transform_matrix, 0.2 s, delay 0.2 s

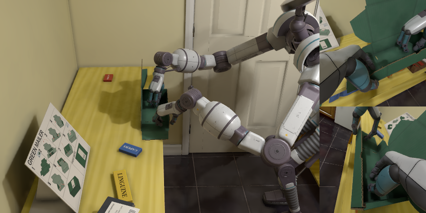R 847 -68 824, 6 -3 -100, 43 90 0, 19, tips 22 38 153, 30 76 154, 6 78 154. L 793 150 839, 0 -35 -94, -100 8 -3, 36, tips 21 -29 153, 30 -86 155, 6 -86 154. Base. Camera 834 1729 1902, 0 -85 -52, -100 1 -1
right matrix: -0.900 0.431 0.064 0.847 0.430 0.902 -0.031 -0.068 -0.071 -0.001 -0.997 0.824; gripper: 0.019; thumb: 0.022 0.038 0.153; index: 0.030 0.076 0.154; middle: 0.006 0.078 0.154
left matrix: -0.089 -0.996 -0.004 0.793 -0.934 0.085 -0.346 0.150 0.345 -0.027 -0.938 0.839; gripper: 0.036; thumb: 0.021 -0.029 0.153; index: 0.030 -0.086 0.155; middle: 0.006 -0.086 0.154
base: 0.000 0.000 0.000

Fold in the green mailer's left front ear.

right matrix: -0.900 0.431 0.056 0.846 0.430 0.902 -0.039 -0.069 -0.068 -0.011 -0.998 0.813; gripper: 0.021; thumb: 0.021 0.038 0.154; index: 0.031 0.081 0.155; middle: 0.006 0.077 0.154
left matrix: -0.088 -0.996 -0.004 0.835 -0.935 0.084 -0.345 0.137 0.344 -0.027 -0.938 0.838; gripper: 0.037; index: 0.030 -0.087 0.155; middle: 0.006 -0.087 0.154
